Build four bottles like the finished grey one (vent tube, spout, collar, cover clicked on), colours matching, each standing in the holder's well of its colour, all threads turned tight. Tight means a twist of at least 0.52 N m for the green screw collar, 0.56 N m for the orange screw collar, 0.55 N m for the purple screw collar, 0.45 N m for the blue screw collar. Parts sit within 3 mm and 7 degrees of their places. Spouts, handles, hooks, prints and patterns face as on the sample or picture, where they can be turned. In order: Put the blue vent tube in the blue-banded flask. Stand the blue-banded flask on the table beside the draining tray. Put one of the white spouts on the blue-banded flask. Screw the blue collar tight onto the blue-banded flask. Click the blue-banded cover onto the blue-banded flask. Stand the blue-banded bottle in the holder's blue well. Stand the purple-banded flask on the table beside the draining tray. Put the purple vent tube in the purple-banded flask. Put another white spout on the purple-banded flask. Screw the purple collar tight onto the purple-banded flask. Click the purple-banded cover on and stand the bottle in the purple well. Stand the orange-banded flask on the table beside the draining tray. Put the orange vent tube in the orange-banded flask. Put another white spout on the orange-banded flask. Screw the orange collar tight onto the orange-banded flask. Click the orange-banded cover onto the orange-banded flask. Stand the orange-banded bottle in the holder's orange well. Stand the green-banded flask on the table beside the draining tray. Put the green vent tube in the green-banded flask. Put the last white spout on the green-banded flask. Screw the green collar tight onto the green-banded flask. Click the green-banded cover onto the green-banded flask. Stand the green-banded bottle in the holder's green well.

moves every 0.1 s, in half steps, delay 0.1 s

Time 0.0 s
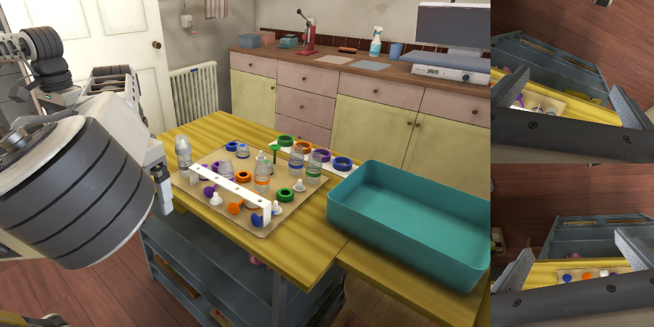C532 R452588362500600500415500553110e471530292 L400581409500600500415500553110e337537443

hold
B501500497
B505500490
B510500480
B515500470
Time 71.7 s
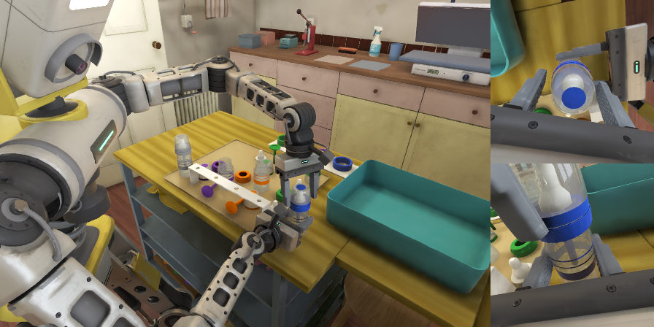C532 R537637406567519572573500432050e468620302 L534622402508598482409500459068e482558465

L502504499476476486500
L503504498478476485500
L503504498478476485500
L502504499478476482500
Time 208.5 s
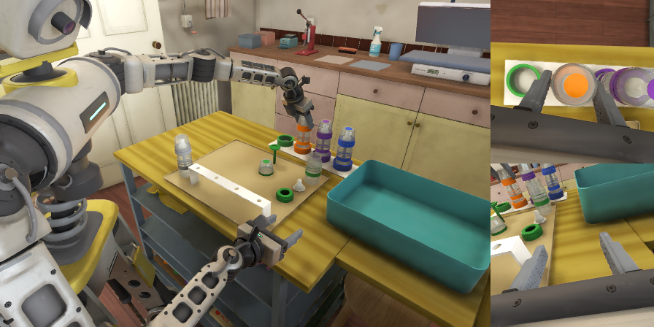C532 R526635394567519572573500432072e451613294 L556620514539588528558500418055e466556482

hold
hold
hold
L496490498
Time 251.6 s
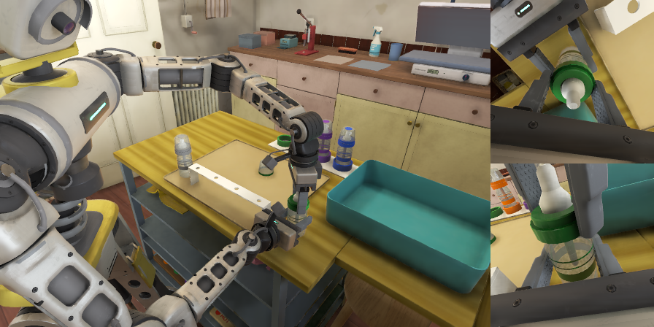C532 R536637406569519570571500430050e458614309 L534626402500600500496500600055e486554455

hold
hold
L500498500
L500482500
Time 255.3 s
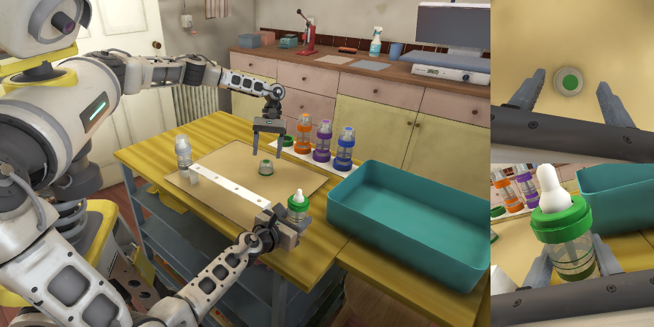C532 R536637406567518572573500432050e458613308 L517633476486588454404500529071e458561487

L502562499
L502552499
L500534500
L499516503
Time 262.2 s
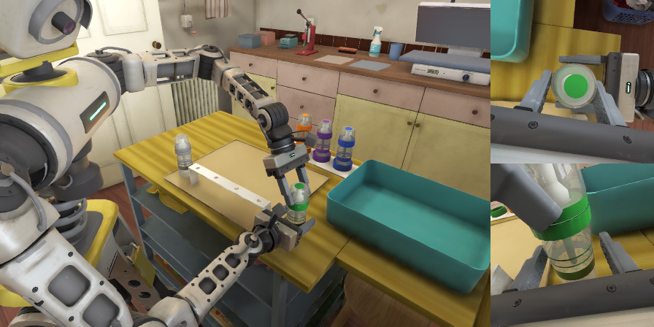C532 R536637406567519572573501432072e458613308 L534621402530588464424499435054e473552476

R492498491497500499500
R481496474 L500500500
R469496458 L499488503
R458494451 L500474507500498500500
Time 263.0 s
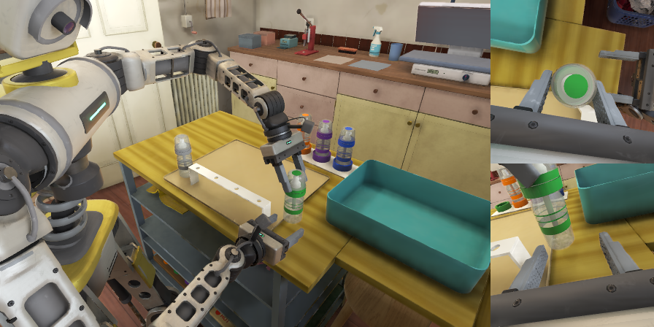C532 R526635394567519572573500432072e453612294 L532615411533588466428500430054e469550480

R500500500 L484490597500476500500
L483494600500474500500
L483494600500474500500e436490537
L486496600500474500500
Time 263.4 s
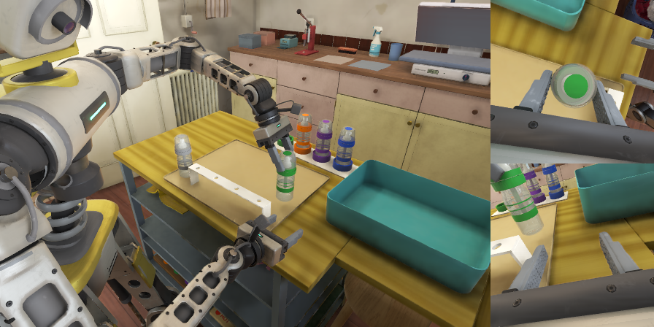C532 R526635394567519572573500432072e452612293 L529613432538588472442500419054e455549491

L491494600500472500500
L493496601501470502500
L498494600501470502500
L500494599502470499500
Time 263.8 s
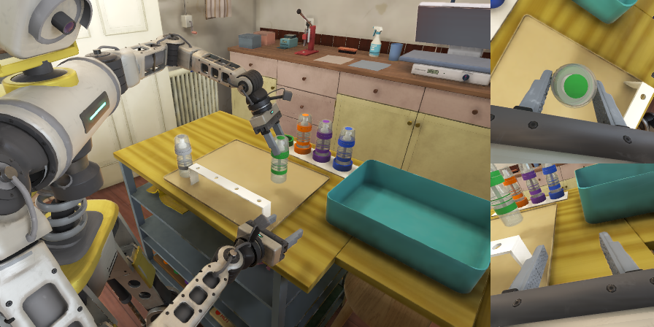C532 R526635394567519572573500432072e452612293 L527612453543588481460499408054e442548497

L503494602502470499500
L508494602500468500500
L512494601500468500500
L516494599502470499500
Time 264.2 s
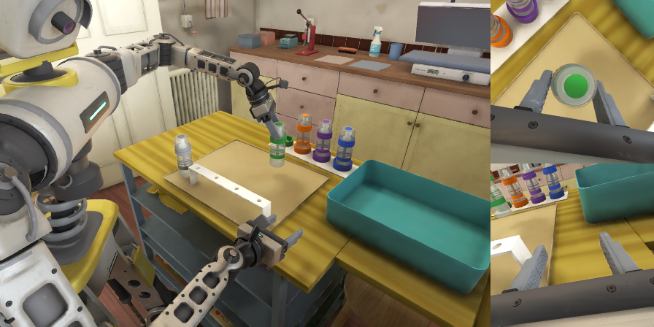C532 R526635394567519572573500432072e452612293 L527610473546588490479500402054e434548499

L520494599502472499500
L522494598500472500500
L525496599500472500500e521494497
L526496598502472499500e529492495
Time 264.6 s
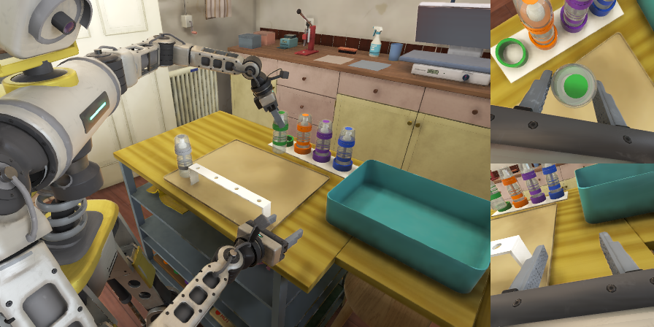C532 R526635394567519572573500432072e452612293 L531609494547588500501500400054e434548499

L528494597502474499500
L529498594500478500500
L527502591500480500500
L524504581502482499500
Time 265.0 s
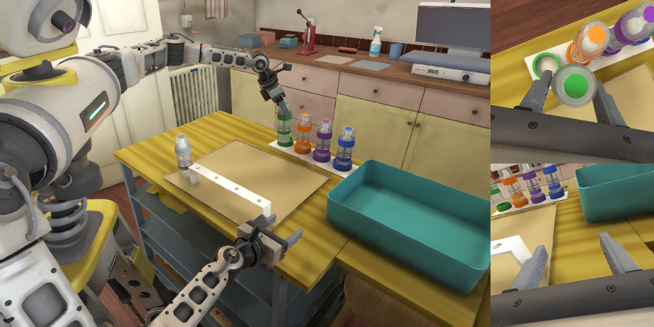C532 R526635394567519572573500432072e452612293 L537609515546588509519499402054e442547497

L517508562502486499500
L511512540502492499500
L505510520
L502504508
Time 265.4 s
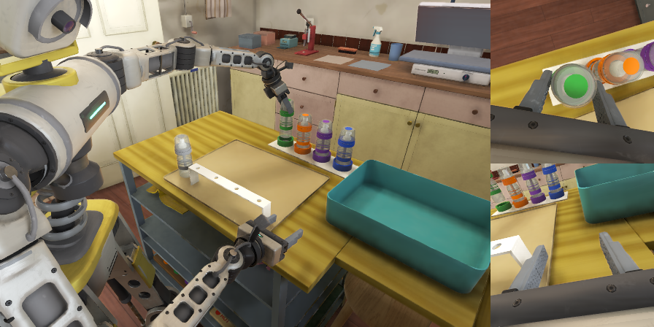C532 R526635394567519572573500432072e452612293 L541611529546588514530500404054e450550493

hold
hold
hold
L499508498
L499518498
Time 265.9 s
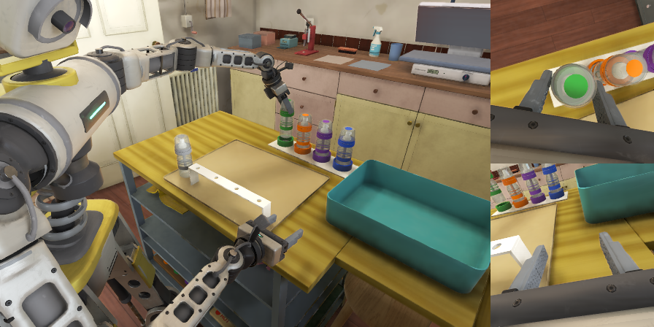C532 R526635394567519572573500432072e452612293 L541611530546588514530500404054e451550492

L499522498
L500520500
L500520500
L500520500
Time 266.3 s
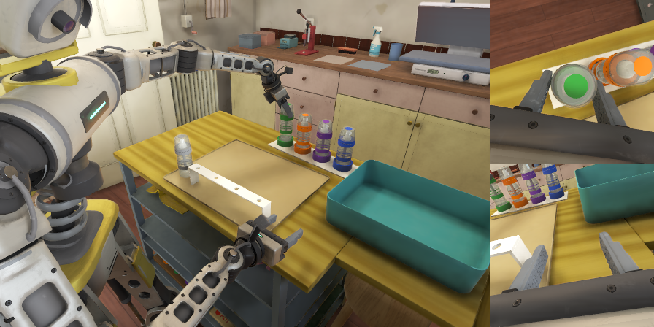C532 R526635394567519572573500432072e452612293 L541616529546588514530500404054e452552492

L500518500
L500516500
L500510500
hold
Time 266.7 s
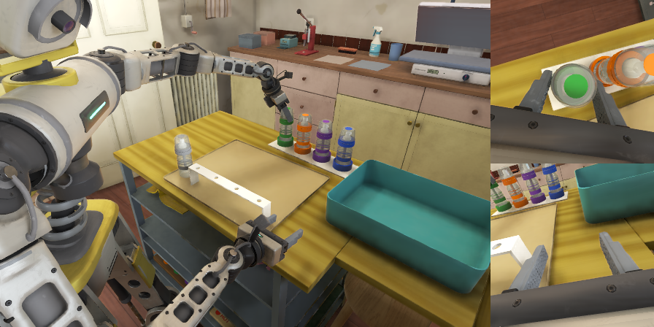C532 R526635394567519572573500432072e452612293 L541620529546588514529500404054e453554491

hold
L500500500500500500512
hold
hold
hold
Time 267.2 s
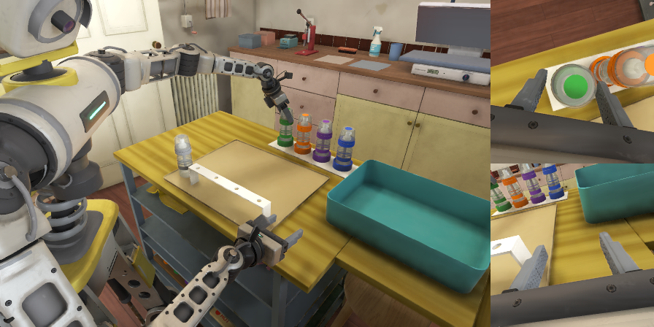C532 R526635394567519572573500432072e452612293 L541620529546588514529500404066e453554491

L497498499
L492486498
L484470496
L474448492
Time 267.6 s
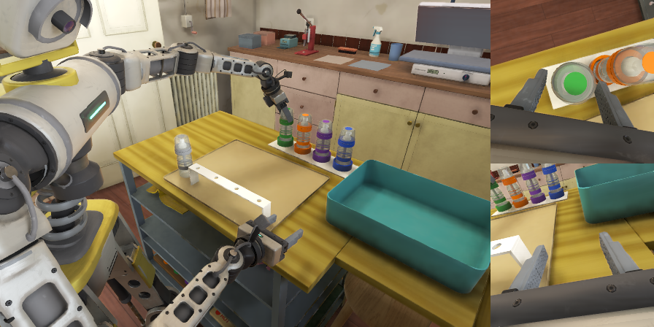C532 R526635394567519572573500432072e452612293 L541619529546588514529500404066e452553492

L466430489
L463418489
L465414488
L472420491
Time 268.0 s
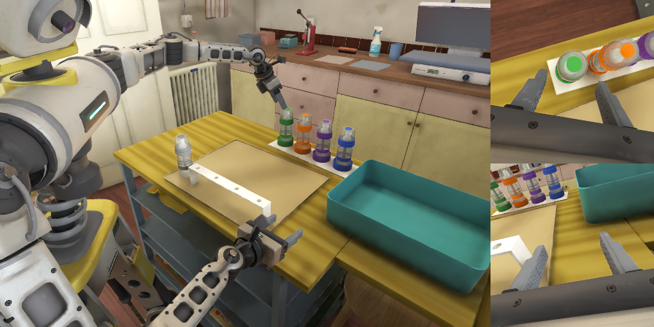C532 R526635394567519572573500432072e452612293 L533603527546588514530500404066e441547497

L480432493
L488452495
L492468498
L496484500
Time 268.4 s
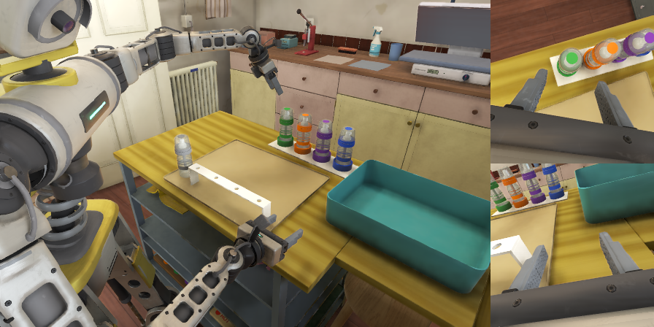C532 R526635394567519572573500432072e452612293 L529590525546588514530500404066e434544499

hold
hold
hold
hold
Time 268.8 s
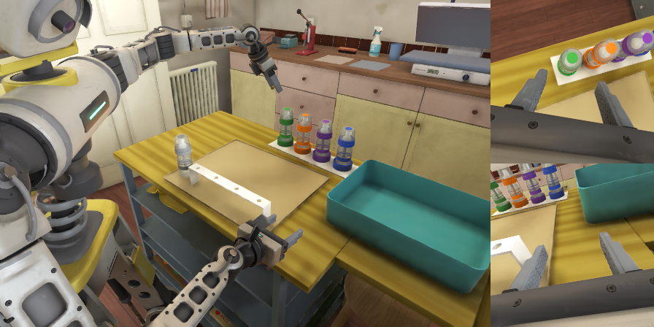C532 R526635394567519572573500432072e452612293 L529588525546588514530500404066e434544499

hold
hold
hold
hold
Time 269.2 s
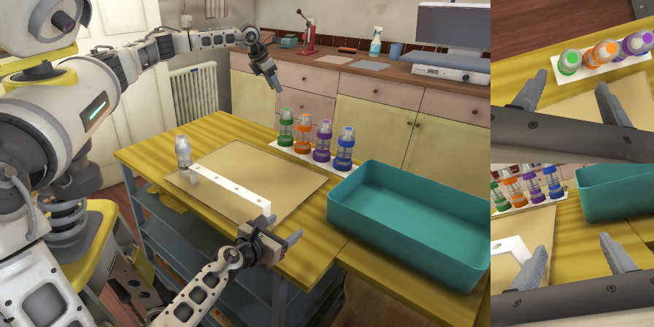C532 R526635394567519572573500432072e452612293 L529588525546588514530500404066e434544499

hold
hold
hold
hold
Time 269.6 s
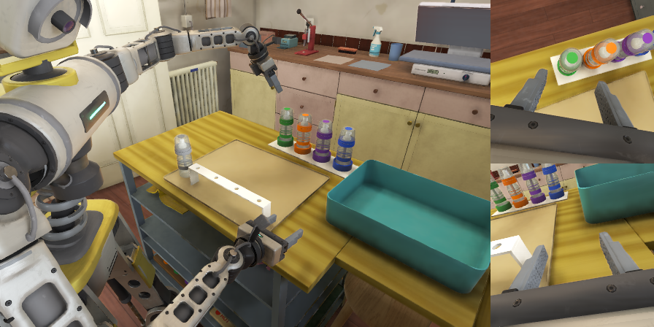C532 R526635394567519572573500432072e452612293 L529588525546588514530500404066e434544499

done
